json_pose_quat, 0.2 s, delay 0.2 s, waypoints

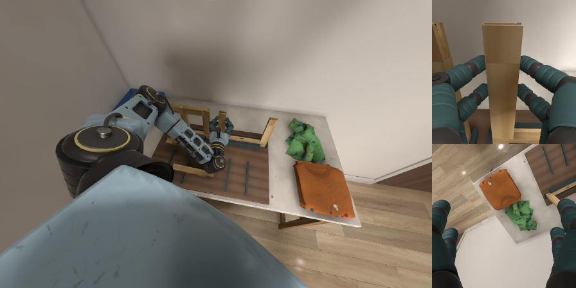R 410 -160 615, 0 0 -100, 0 100 0, 112, tips 19 -66 131, 19 66 131, -19 66 131, -19 -66 131. L 474 325 158, 85 52 0, 52 -85 0, 28, tips 19 21 130, 19 -23 131, -19 -23 131, -19 21 130. Base. Head 41 56. Camera 103 45 661, 42 36 -83, 65 -76 0
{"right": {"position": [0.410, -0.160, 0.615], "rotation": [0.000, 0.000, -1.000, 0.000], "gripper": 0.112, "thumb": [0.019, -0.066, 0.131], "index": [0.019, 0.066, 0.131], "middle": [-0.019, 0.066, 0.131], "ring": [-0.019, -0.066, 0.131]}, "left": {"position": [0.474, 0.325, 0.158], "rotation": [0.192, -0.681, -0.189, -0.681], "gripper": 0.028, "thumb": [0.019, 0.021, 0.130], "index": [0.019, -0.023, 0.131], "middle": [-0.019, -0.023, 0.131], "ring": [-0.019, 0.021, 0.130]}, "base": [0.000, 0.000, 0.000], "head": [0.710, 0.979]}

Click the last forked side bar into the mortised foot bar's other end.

{"right": {"position": [0.413, -0.158, 0.615], "rotation": [0.001, 0.000, -1.000, 0.000]}, "left": {"position": [0.467, 0.322, 0.157], "gripper": 0.038, "thumb": [0.019, 0.026, 0.130], "index": [0.019, -0.028, 0.131], "middle": [-0.019, -0.028, 0.131], "ring": [-0.019, 0.026, 0.131]}, "head": [0.707, 0.978]}
